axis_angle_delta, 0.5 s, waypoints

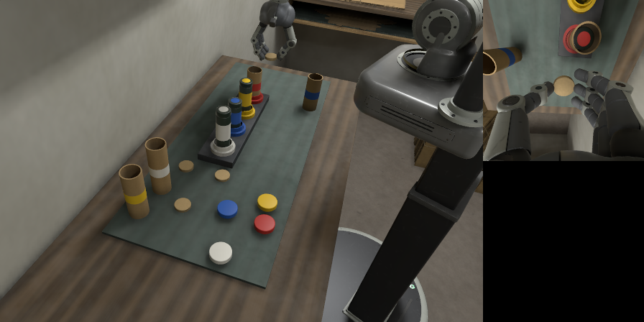R 573 -89 178, 3 1 -100, 91 42 3, 36, tips 0 -30 175, 30 28 177, 0 30 178, -30 28 177. Base. Camera -109 875 720, 47 -58 -67, -75 -67 5

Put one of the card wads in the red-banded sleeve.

position: -0.6 9.0 0.7; rotation: 0.61 0.30 0.74 0.6; gripper: 2.1; thumb: 0.0 0.2 -0.1; index: 0.0 0.0 0.0; middle: 0.0 -0.3 0.0; ring: 0.0 0.0 0.0
base: 0.0 0.0 0.0
